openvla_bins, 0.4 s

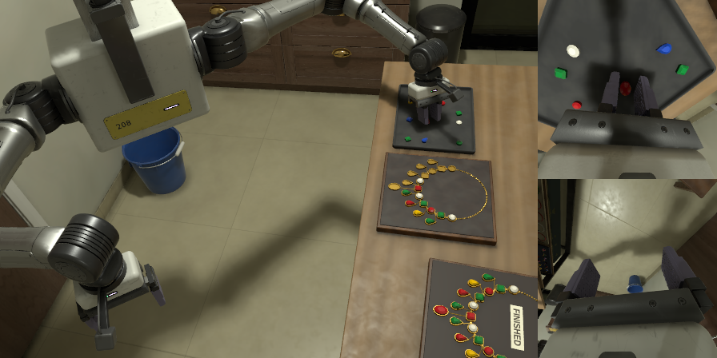R -232 210 784, 13 66 74, -91 37 -18, 94. L 441 -173 1309, 20 82 54, -95 30 -11, 25. Camera 1742, -13 -66 -74

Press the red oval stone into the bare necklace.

128 128 128 128 128 128 255 128 132 132 128 128 128 69
